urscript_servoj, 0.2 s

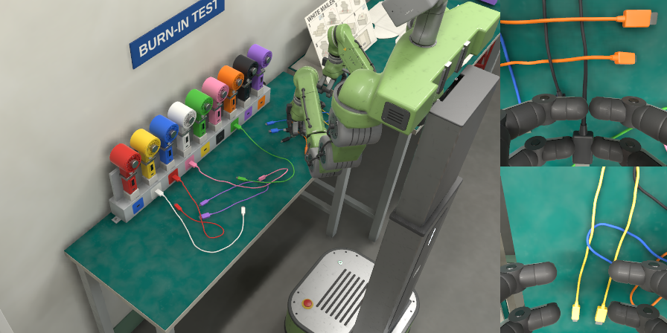R joints 23 -24 71 64 123 144 10, 430 -344 110, 0 0 -100, 1 100 0, 37, tips 18 -27 130, 18 26 130, -18 26 130, -18 -27 130. L joints -42 20 2 94 115 150 115, 426 -100 78, 7 1 -100, -72 69 -4, 0, tips 18 11 127, 18 -5 126, -18 -14 129, -18 14 130. Torso joints 742. Base. Camera -351 1248 1531, 40 -55 -73, -79 -61 3
servoj([0.3970, -0.4133, 1.2384, 1.1128, 2.1426, 2.5197, 0.1832]) # right
rq_move(180) # right
set_thumb([0.018, -0.027, 0.130]) # right
set_index([0.018, 0.026, 0.130]) # right
set_middle([-0.018, 0.026, 0.130]) # right
set_ring([-0.018, -0.027, 0.130]) # right
servoj([-0.7409, 0.3477, 0.0334, 1.6473, 2.0047, 2.6189, 2.0158]) # left
rq_move(255) # left
set_thumb([0.018, 0.011, 0.127]) # left
set_index([0.018, -0.005, 0.126]) # left
set_middle([-0.018, -0.014, 0.129]) # left
set_ring([-0.018, 0.014, 0.130]) # left
set_torso([0.742])
set_base([0.000, 0.000, 0.0000])

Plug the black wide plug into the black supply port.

servoj([0.3959, -0.4146, 1.2391, 1.1140, 2.1421, 2.5201, 0.1839]) # right
rq_move(179) # right
set_index([0.018, 0.027, 0.131]) # right
set_middle([-0.018, 0.027, 0.131]) # right
servoj([-0.7708, 0.3399, 0.1388, 1.6062, 1.7989, 2.8013, 1.7635]) # left
set_middle([-0.018, -0.005, 0.125]) # left
set_ring([-0.018, 0.004, 0.125]) # left
set_base([0.000, 0.000, -0.0001])
